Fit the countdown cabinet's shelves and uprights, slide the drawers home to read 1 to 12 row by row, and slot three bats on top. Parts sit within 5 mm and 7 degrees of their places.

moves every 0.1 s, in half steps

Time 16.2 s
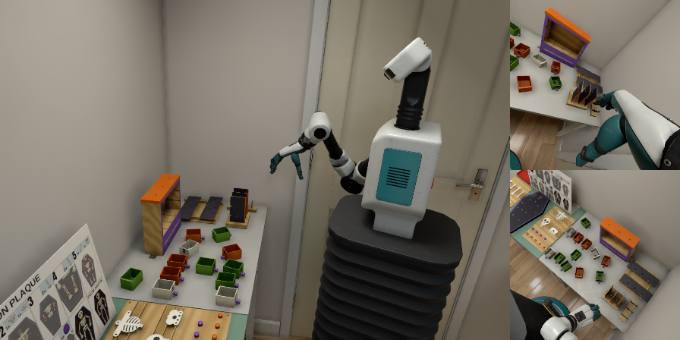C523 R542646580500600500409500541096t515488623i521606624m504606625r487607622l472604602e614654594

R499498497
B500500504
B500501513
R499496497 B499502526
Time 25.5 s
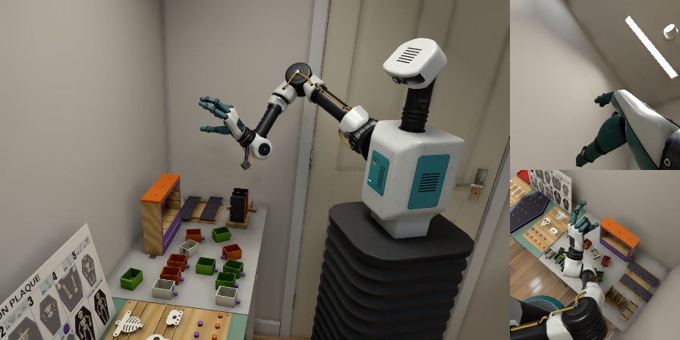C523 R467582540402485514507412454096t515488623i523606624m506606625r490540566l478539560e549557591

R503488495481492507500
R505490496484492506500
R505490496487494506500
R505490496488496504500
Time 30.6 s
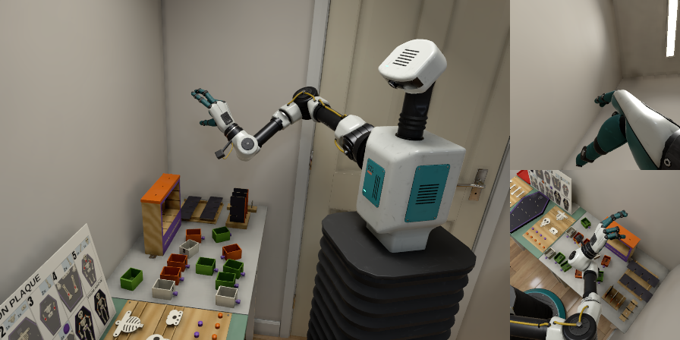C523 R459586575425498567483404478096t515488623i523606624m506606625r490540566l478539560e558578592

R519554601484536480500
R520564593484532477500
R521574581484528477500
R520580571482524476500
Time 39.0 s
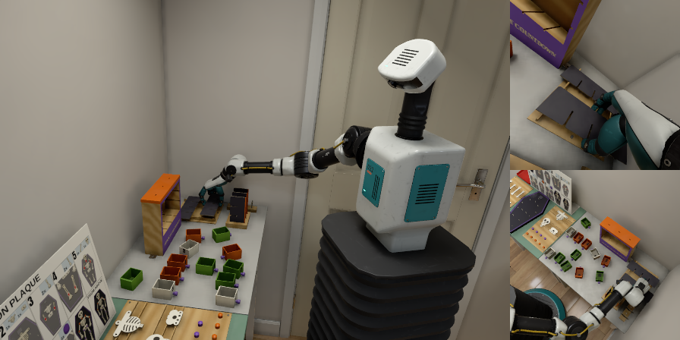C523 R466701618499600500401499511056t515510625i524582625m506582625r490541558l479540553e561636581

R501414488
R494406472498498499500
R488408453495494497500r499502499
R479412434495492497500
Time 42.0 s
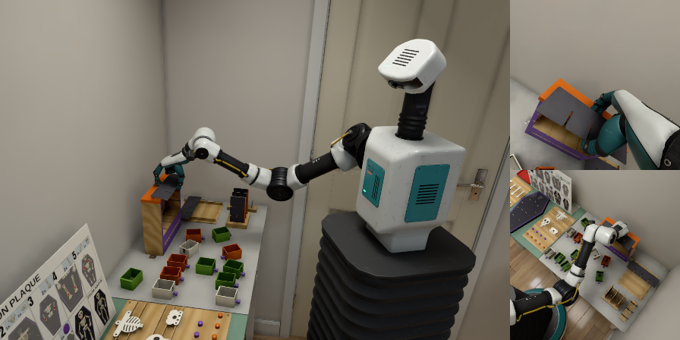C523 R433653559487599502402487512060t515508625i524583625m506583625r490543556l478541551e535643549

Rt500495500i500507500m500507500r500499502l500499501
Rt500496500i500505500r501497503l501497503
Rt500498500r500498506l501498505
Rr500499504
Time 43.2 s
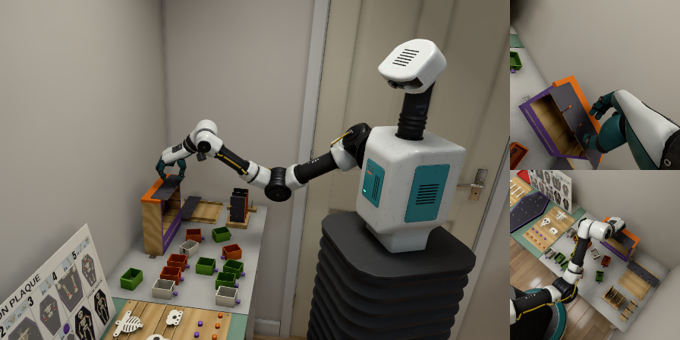C523 R435645558483593533404492474032t515521625i524568625m506567626r490540566l478539560e533642547

R518502491552454494500t500511500i500494500
R518502491552454494500t500501499i500499499m500498499
R520502492552452494500t500506498i499496499m500496498r500500498l500500499
R520502492551452495500t500501500i500499500m500499500r500499500l501500500
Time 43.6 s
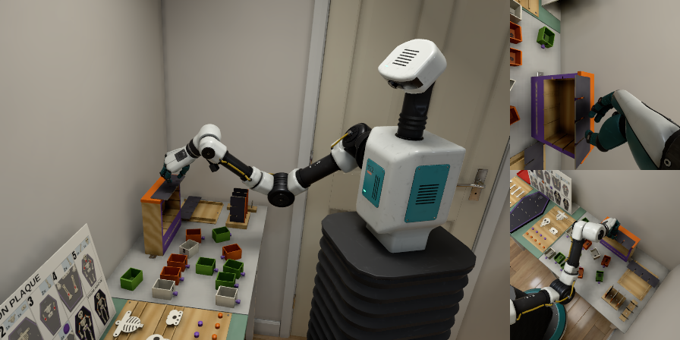C523 R438645558472578556417510445020t515528624i524563625m506562624r490540565l478539559e536646545

R521502494552452494500t500507499i499497500m500497499r500500499l501500499
R521504494554454495500t501508498i500497499m500497499r500500497l501500497
R521504494554454495500t500502500i500500501m500501500r500500501l500500501
R521504494554454495500t500501500i501500500m500500501r500500501l500500501
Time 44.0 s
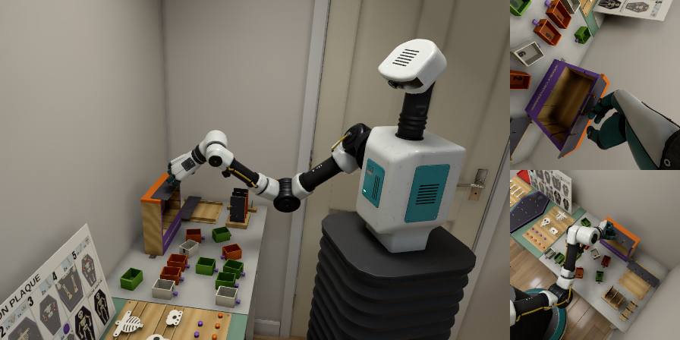C523 R441646557453555569438535430012t515533623i524561625m506560624r490540565l479539559e541651544

R521502494552454494500t500503500i500499500m500499500r500501499l500501499
R521502497553454492500t500499501i500501500m500502501r500500501l500500501
R521504497553454492500r500500501l500500501
R520506499555456493500
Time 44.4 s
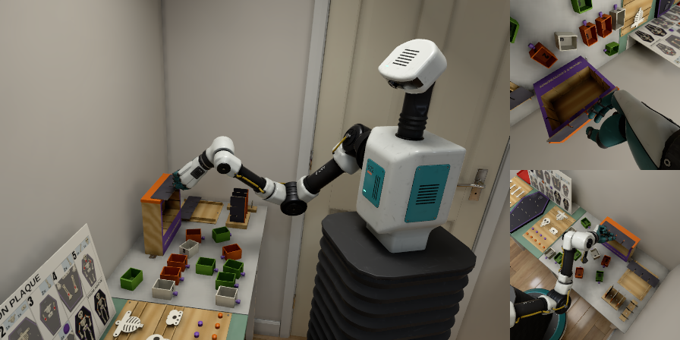C523 R444646557433533567463563432015t515532624i524562625m506562625r490540566l479539560e547655546

R520508499554456495500m500501500
R520510499554456495500
R522512500554454495500
R521516502555454493500
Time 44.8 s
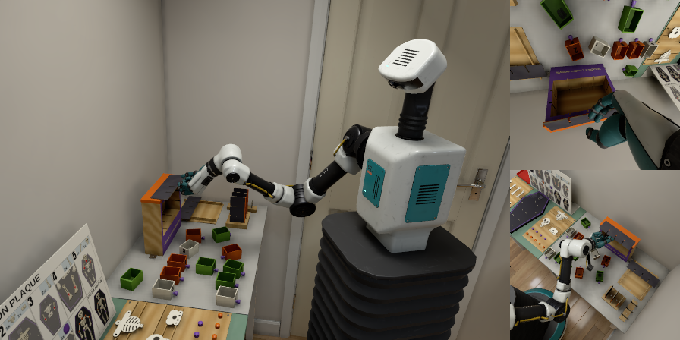C523 R447648557415513552483586452016t515532624i524562625m506563625r490540566l479539560e555658549

R519518503555454493500
R518524502555456493500
R517524504552456494500
R515524503551456495500
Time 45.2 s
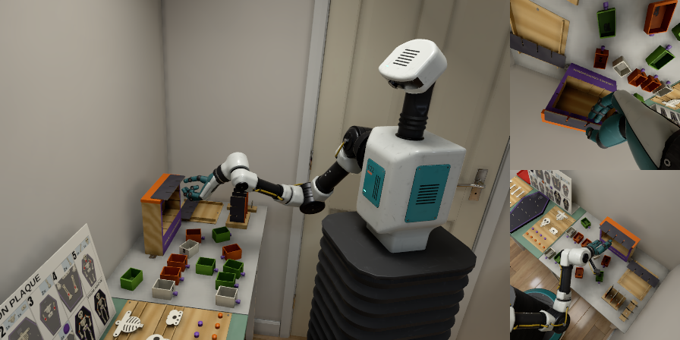C523 R450653557404502526497599483016t515532624i524562625m506563625r490540566l479539560e564659556

R502516504541464496500
R481512504528476497500
R472504503513488499500
hold
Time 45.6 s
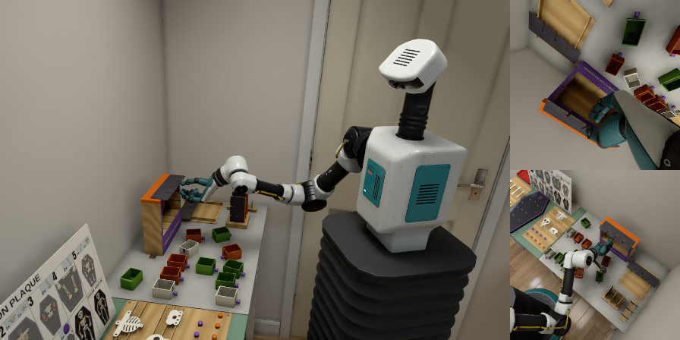C523 R446656557401500512500600500016t515532624i524562625m506563625r490540566l479539560e566658559

hold
hold
hold
R486496500
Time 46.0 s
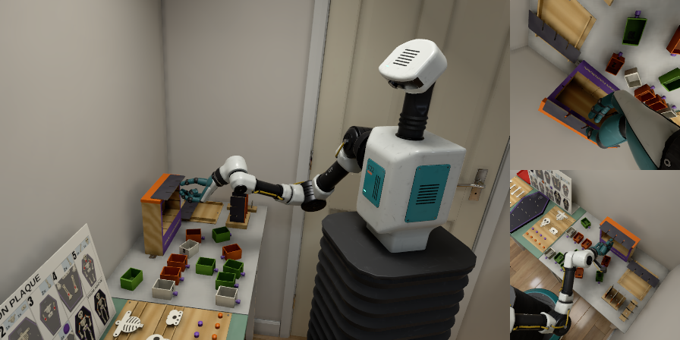C523 R446656557401500512500600500016t515532624i524562625m506563625r490540566l479539560e566658559

R470498502
R461498501
R466498501
R480496501
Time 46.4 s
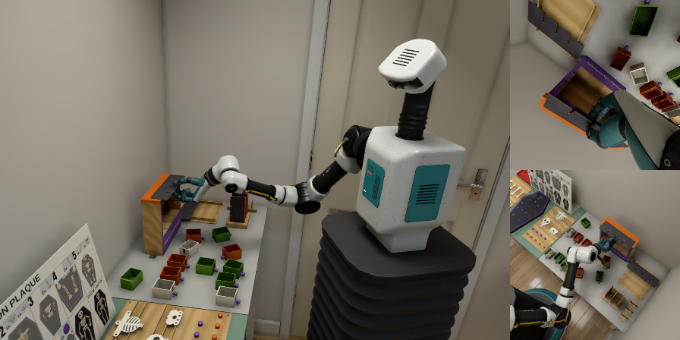C523 R439656558401500512500600500016t515532624i524562625m506563625r490540566l479539560e560658555

R496496499501502498500
R503496499
R502494497500500500500
R501496498
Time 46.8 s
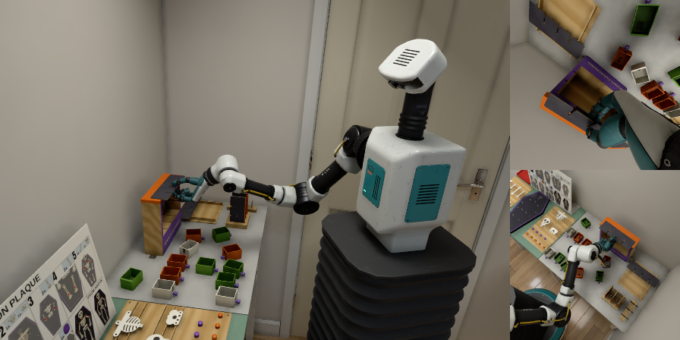C523 R439656558401500512500600500016t515532624i524562625m506563625r490540566l479539560e559658554

Rt500505500i500495500m500495500
hold
Rt500505500i500495500m500495500
Rt500505500i500495500m500495500
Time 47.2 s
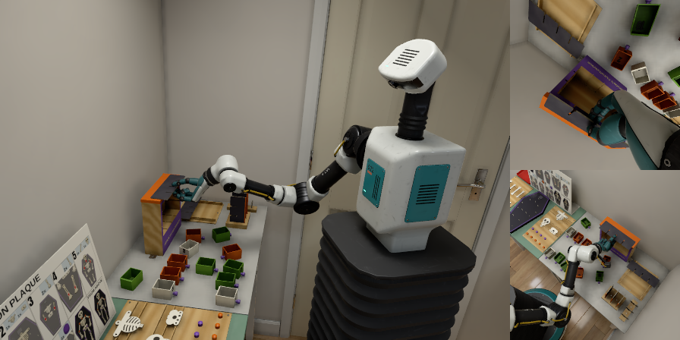C523 R439656558401500512500600500006t515537624i524557625m506558625r490540566l479539560e559658554

Rt500504500i500495500m500495500
Rt500504500i500494500m500495500
R504494498t500501500i500497500m500499500
R514482497t500507497i499497498m500498498r500500499l500500499
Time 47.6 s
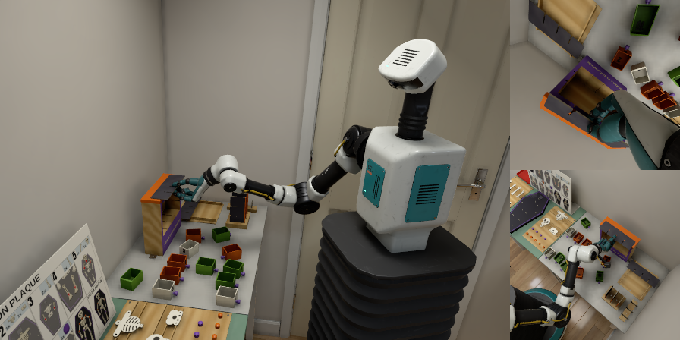C523 R439656558401500512500600500001t515538625i524553626m506554626r490540566l479539560e559658554

R528472494t501513495i498496497m499496497r500500497l500500497
R552474491t501515494i498494497m499494497l501500497
R570490489499500497500r500500497
R570508489499502490500m500494497r500500497l501501497
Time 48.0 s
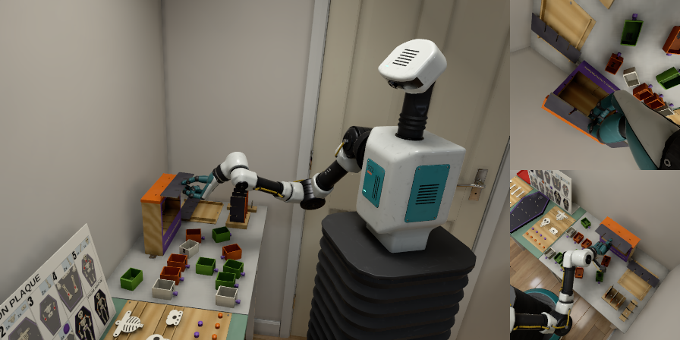C523 R449653557401502512502600500000t515541624i524554625m506554625r490540563l479539557e565657560

R554520490499506483500
R529534493497508472500r500500497
R506542494497506465500r500500497l500500498
R495544497496502459500
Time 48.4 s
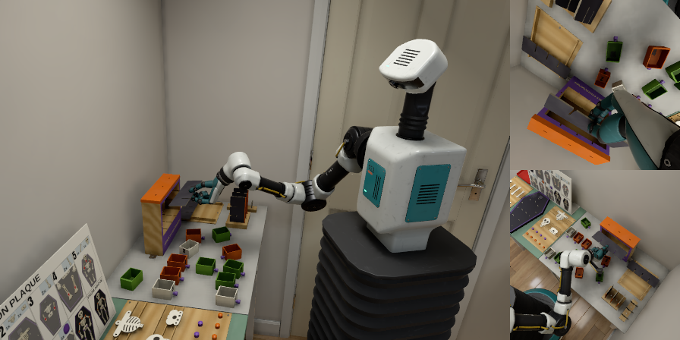C523 R455661556403521516521598498000t515541624i524554625m506554625r490540559l479540554e566658559

R493544496494500458500
R494542498492496458500r500501498l500501498
R494542498491494463500
R484534502493494471500
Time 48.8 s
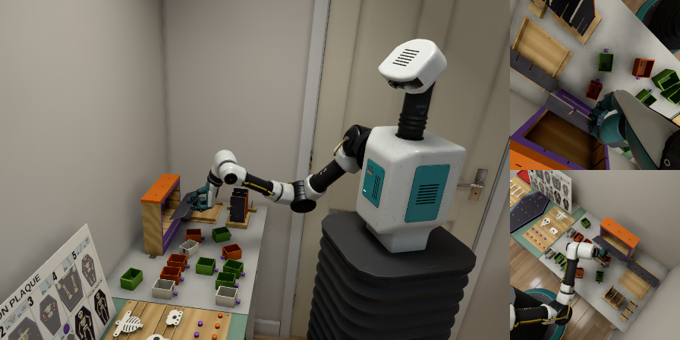C523 R453671556412546512546589495000t515541624i524554625m506554625r491541557l479541552e556657554

R476526501496496481500r499501499l500501499
R481512500497498491500
R492502497
R503496499500500500500r500502499
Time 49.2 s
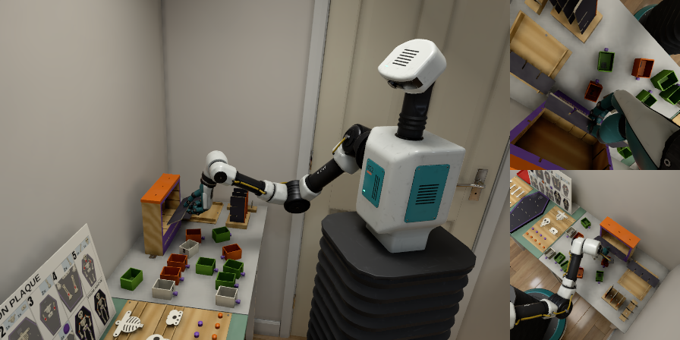C523 R450674556415552509552585493000t515541624i524554625m506554625r490542556l478542551e550655550

hold
R503496499
R494496501501500498500
R483496503501502496500
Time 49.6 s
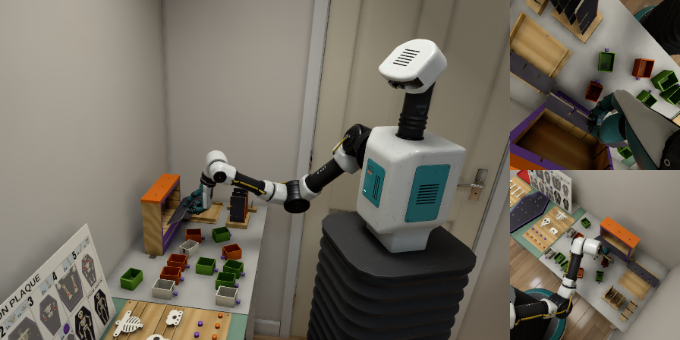C523 R449674556416553510552585494000t515541624i524554625m506554625r490543556l478542551e550655550

R481498504501502496500
R484500502
R493502500
R498502499
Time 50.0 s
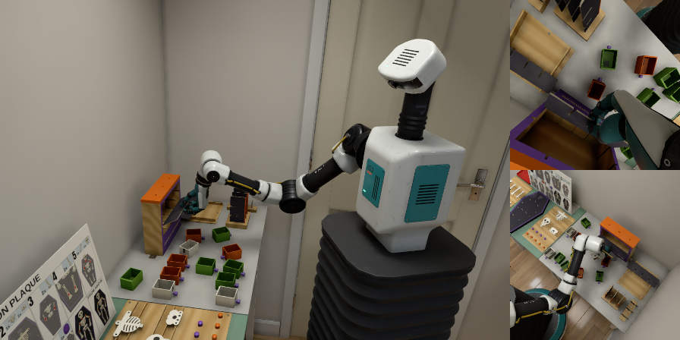C523 R446675557417554510554584494000t515541624i524554625m506554625r490543556l478542551e546654547

R498502499
R498502499
R501504498500500507500
R507508497503500521500
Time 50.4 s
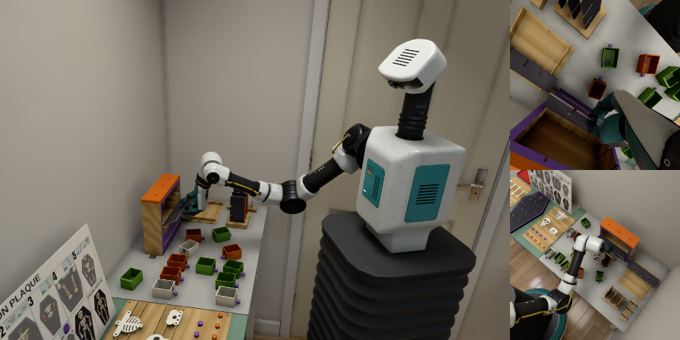C523 R446676557415552510551586493000t515541624i524554625m506554625r490543556l478542551e546654547

R511512498505500529500
R511512498506500535500t502512496
R508514498505500537500
R507518497505500537500
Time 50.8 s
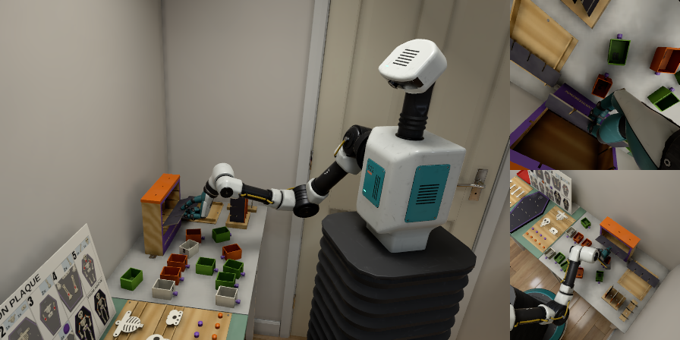C523 R447679557405530512530595496000t515540624i524554625m506554625r490543556l478542551e558660551

R504518498505500537500
R502518497505500537500
R499518497505500532500
R496514499503500524500
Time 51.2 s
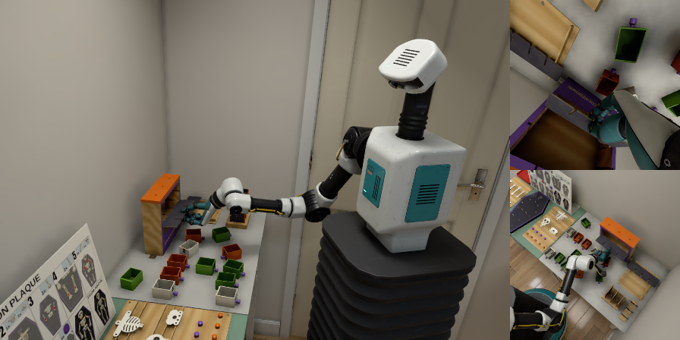C523 R447682557401508513508600499000t515540624i524554625m506554625r490543556l478542551e568664550

R494508498502498516500
hold
R500500500501500503500
hold
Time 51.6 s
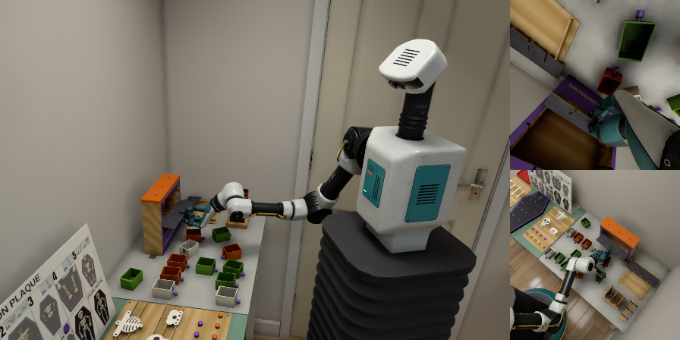C523 R446683557401503512503600499000t515540624i524553625m506554625r490543556l478542551e570665550

hold
R483496503500496500500
R467496507500490500500
R453496510
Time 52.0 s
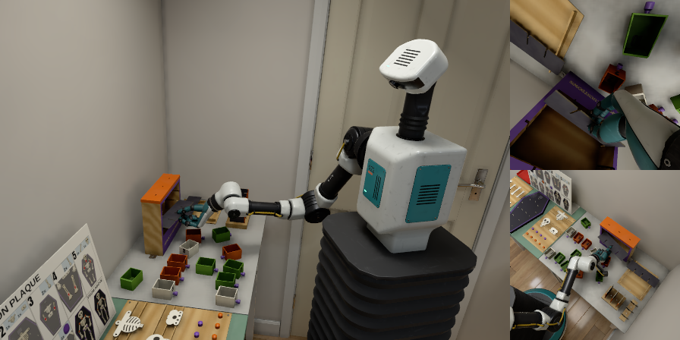C523 R442683557400503508503600499000t513541624i523553625m506554625r490543556l478542551e568664549

R452498511
R456496509502498501500
R461496505t505513495
R465496503
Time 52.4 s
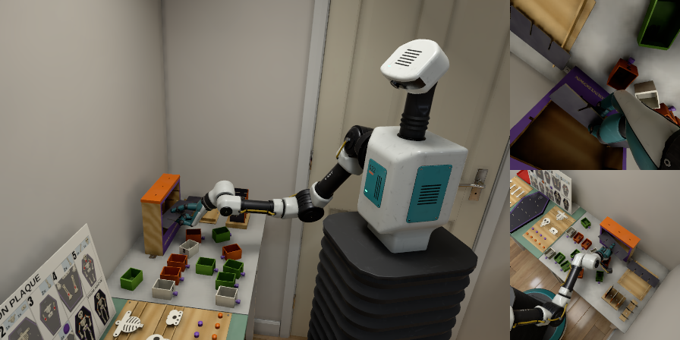C523 R436683559400502507502600500000t514540624i523553625m506553624r490543556l478542551e561662547

R468496501
hold
Rt502514495
R481496500
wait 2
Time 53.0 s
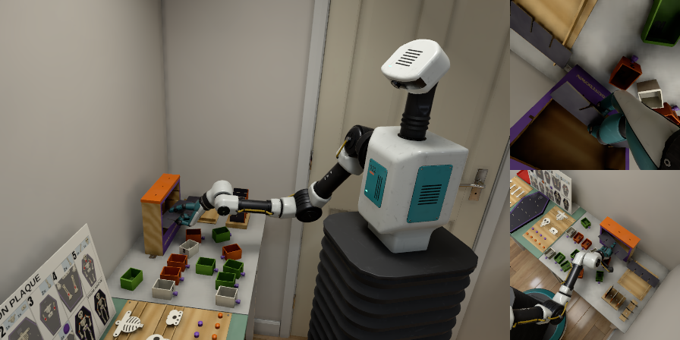C523 R435683559400503507503600500000t515540624i523553625m506553624r490544555l478542551e559662546

Rt501507498i499497499m500498499
Rt499500500i500499500m500499500
Rt500498500i500502500m500502500
Rt500496500i500505500m500505500
Rt500496499i500508500m500507500r500498502l500499501
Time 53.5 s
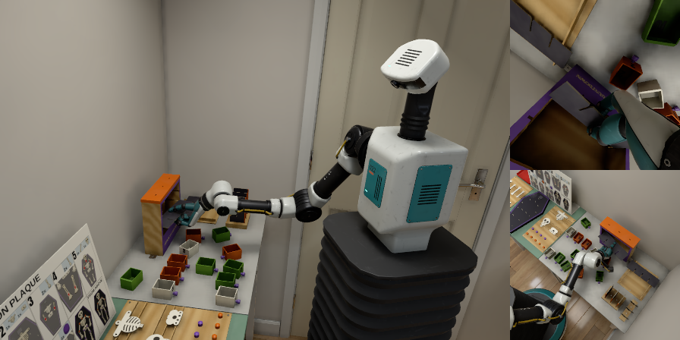C523 R434684559400503507503600500003t515536624i523554625m506554624r490543553l478542551e559662546

Rt500495499m500506501r500498507l501497503
Rt501496500m500504501r500496510l500499504
Rt501499500m500502501r500498514l501499504
R497490498t500500501l500501504
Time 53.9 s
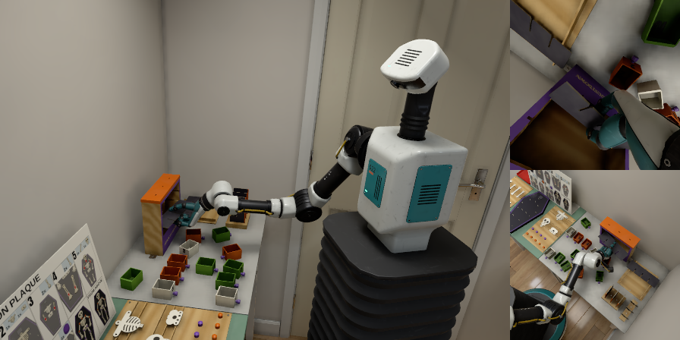C523 R435684559400503506503600500014t515531624i523561625m506560625r490540557l478540554e559662547

R516490494i500501500r500500512l501499505
R539494495496506499500t500488500i500514500m500513500r500500510
R564496501488514499500t500476500i500525500m500525500r499502508
R573490510480522501500t500475500i500525500m500525500r500501500
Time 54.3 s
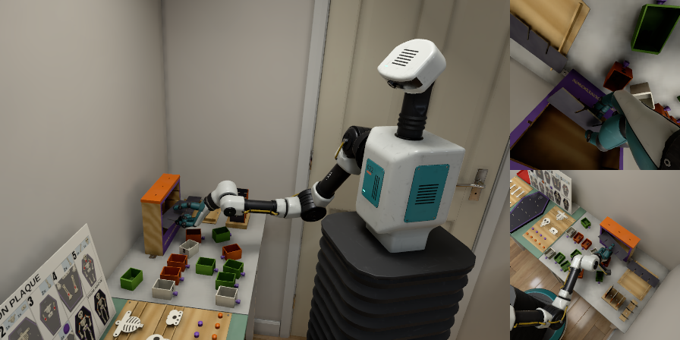C523 R441683559401503510503600496035t515522625i523573625m506572625r490540570l479539559e567663551

R564488516473526501500r500500498
R552486523468528501500r500498496
R544490524468528501500r500500498
R543490526469528499500r500500498
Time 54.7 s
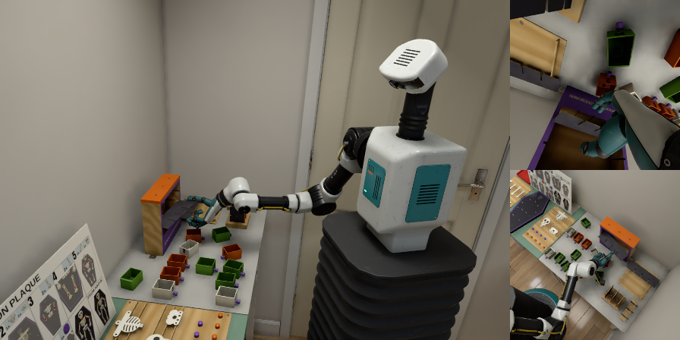C523 R453681564404507527500597477068t515505624i523588625m506588625r490539568l479539559e575661559

R543490526469528499500
R544488527468528498500
R547488526467528500500
R543488526469526499500
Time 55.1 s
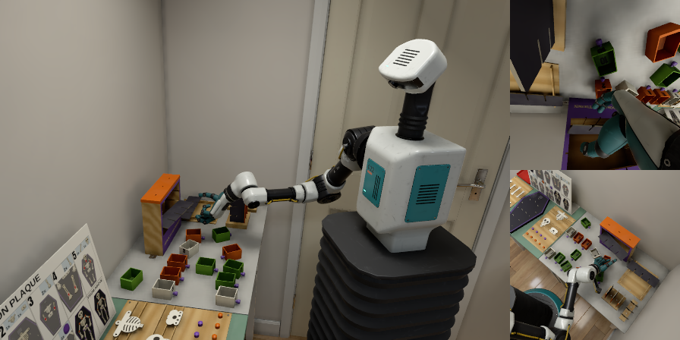C523 R462680570411515542495590456068t515505624i523588625m506588625r490540567l479539559e581654571

R536490521473522497500
R524490514481516497500
R513494506
hold
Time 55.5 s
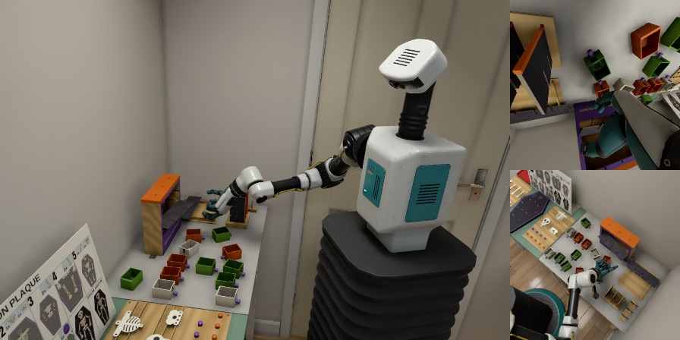C523 R467679574416523550491583445068t515505624i523588625m506588625r490540567l479539559e584644581

hold
R499498497500500500500
hold
B500494503
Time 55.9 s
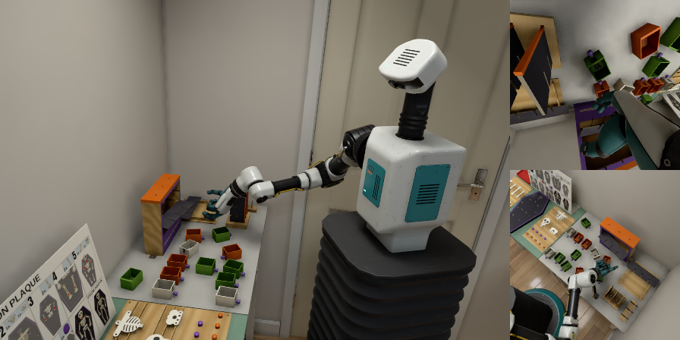C523 R467679574416523550491583445068t515505624i523588625m506588625r490540567l479539559e584644581

B500483509
B500472515
B501464519
B501460521
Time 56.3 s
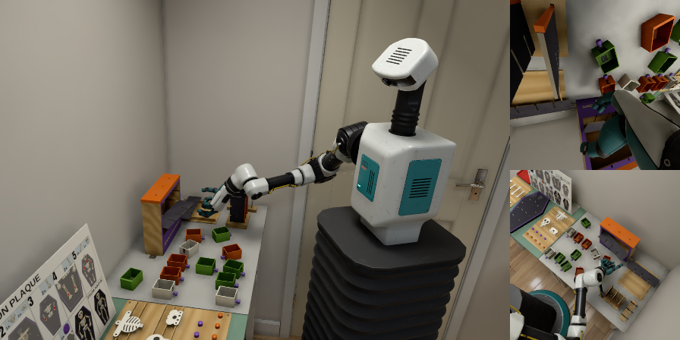C523 R460679580414523546493583445068t515505624i523588625m506588625r490540567l479539559e578644590

B501461521
B500466518
B500476513
B500488506
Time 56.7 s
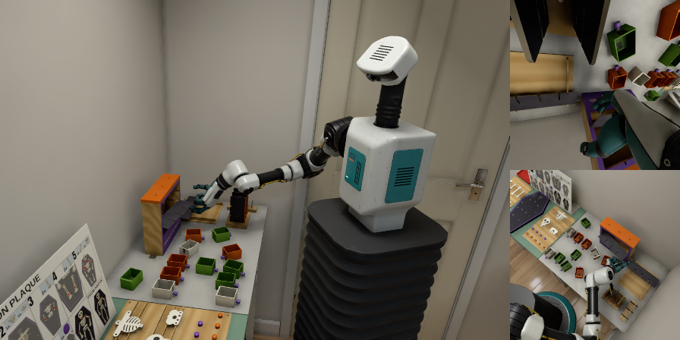C523 R452680585412524542496583444068t515505624i523588625m506588625r490540567l479539559e568644601

hold
hold
R499496497
hold
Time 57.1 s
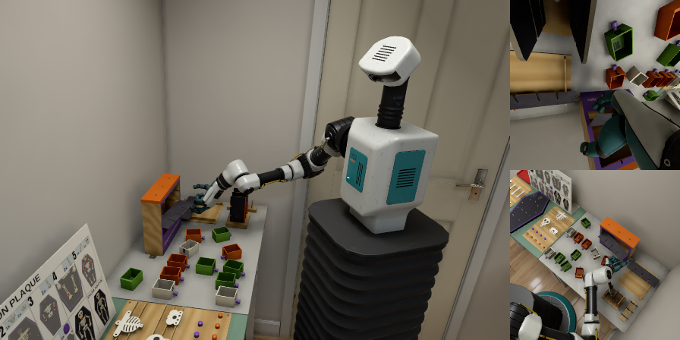C523 R452679584412523542496583445068t515505624i523588625m506588625r490540567l479539559e568644602

hold
hold
hold
hold
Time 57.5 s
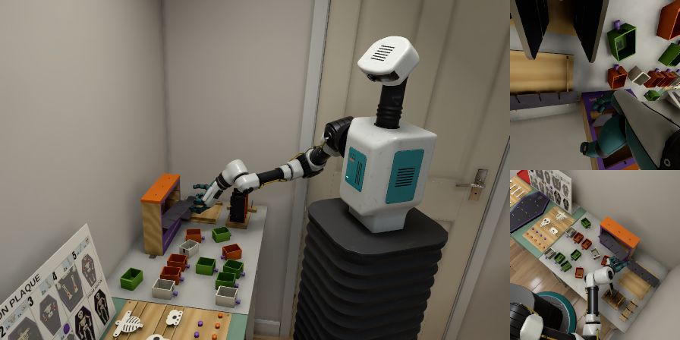C523 R452679585412523542496583445068t515505624i523588625m506588625r490540567l479539559e568644602

hold
hold
R501500503491508499500
R502504508482520498500
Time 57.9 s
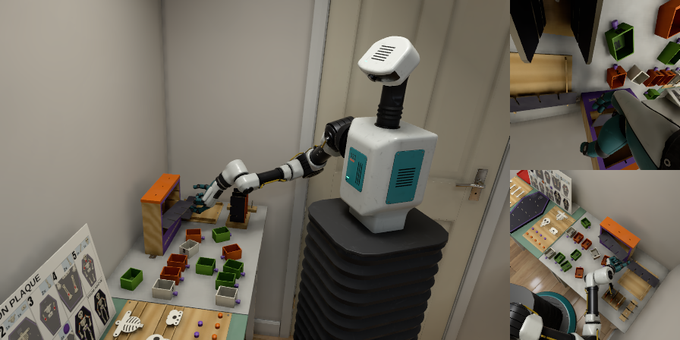C523 R452680585414525544494581442068t515505624i523588625m506588625r490540567l479539559e568644602

R503508514471532497500
R505510518463542497500
R506510521459548497500
R506512523457550496500
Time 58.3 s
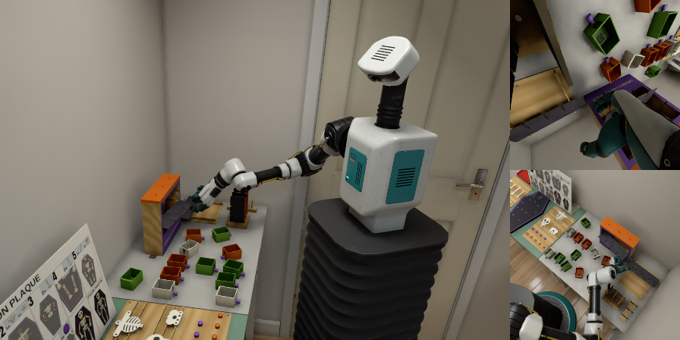C523 R454683590430540558477565428068t515505624i523588625m506588625r490540567l479539559e566643603

R505512522456550497500
R503512524458552498500
R501512524460552500500
R500512526460554500500
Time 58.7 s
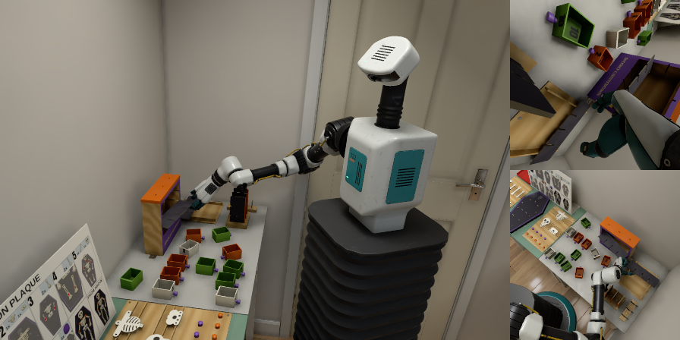C523 R455687595452559565452544424068t515505624i523588625m507588625r490540567l479539559e564641604

R497512527458554501500
R490510529458554501500
R476508539460556502500m497497501
R466508540457558503500m496498501
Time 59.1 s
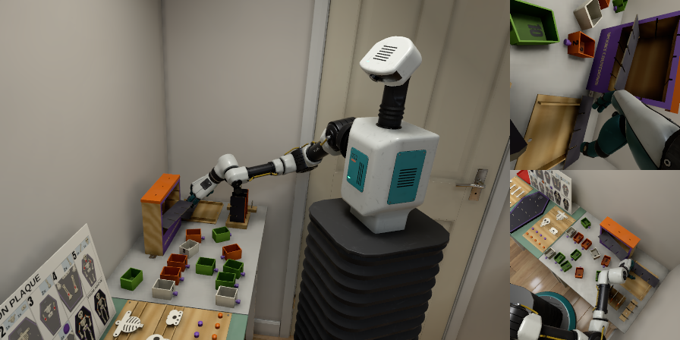C523 R454690601474577559426524437068t515505624i523588625m507588625r490540567l479539559e561640604

R472516534457558500500m499500500
R475512531458554501500
R474510528459554504500
R475510531459552504500
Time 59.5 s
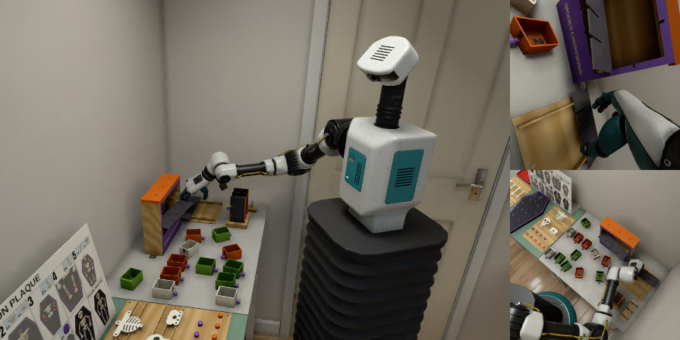C523 R449694607493591541407508464068t515505624i523588625m506588625r490540567l479539559e555641600

R472512534458552506500
R473514537458550506500
R474514536459548504500
R476510532462544503500
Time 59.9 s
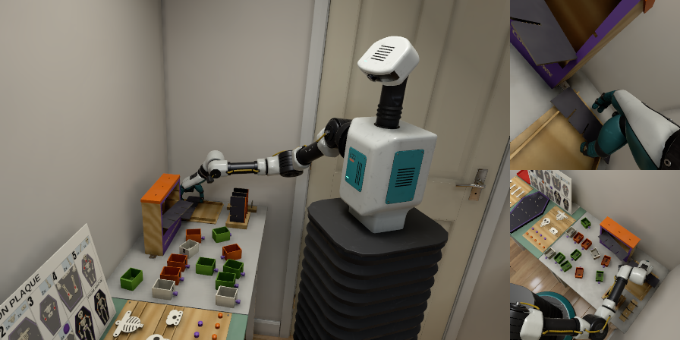C523 R443698614500599513400501496068t515505624i523588625m506588625r490540567l479539559e548642596

R482506524469536503500
R490504515479524503500
R497500508489512502500
hold
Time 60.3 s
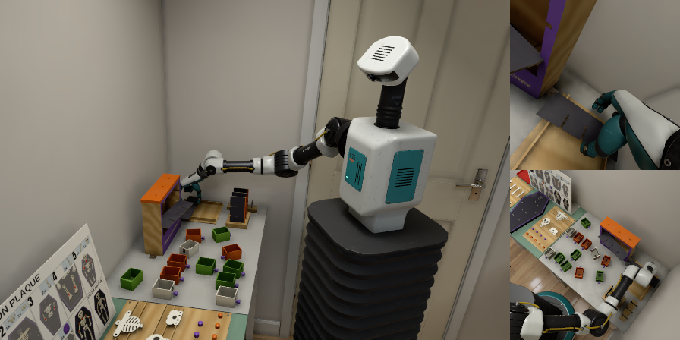C523 R441699616500600499401500511068t515505624i523588625m506588625r490540567l479539559e543641594

R501496498
hold
hold
R503510499500502500500
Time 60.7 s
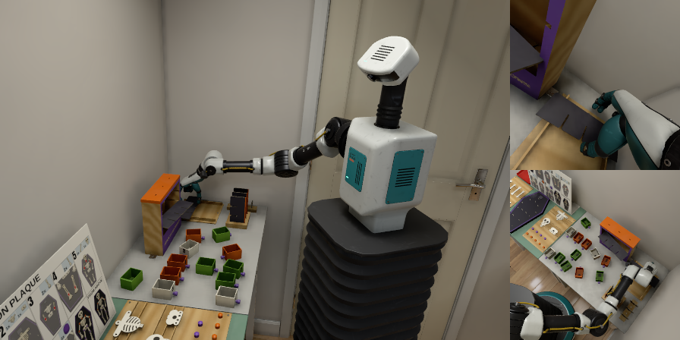C523 R441699616500600500401500511068t515505624i523588625m506588625r490540567l479539559e543641594

R503526499
R503534499
R503530499
R503518499
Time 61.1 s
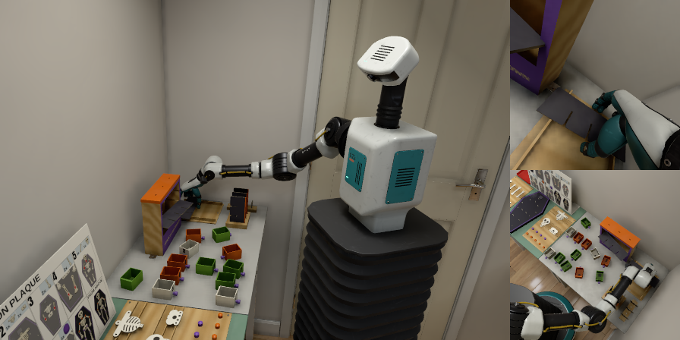C523 R441706616500600499401500512068t515505624i523588625m506588625r490540567l479539559e541643591

hold
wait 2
Rt500505500i500494500m500495500
R502496497
Rm500495500
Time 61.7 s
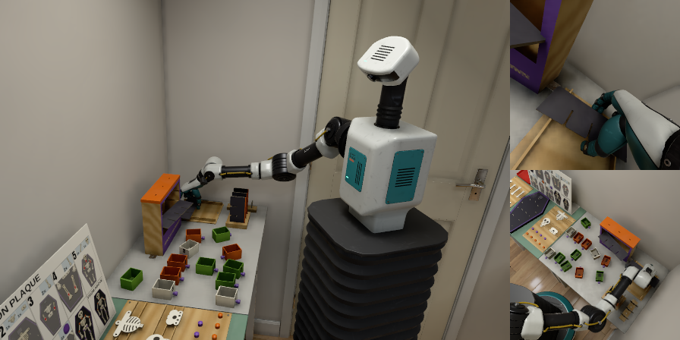C523 R441707617500600500401500512061t515508624i523584625m506585625r490540567l479539559e541643590

Rt500504500i500495500m500495500
Rt500499500i500495500m500495500
Rt501500500i500499500m501500500
Rt500506500i500499500m500499500r500501498
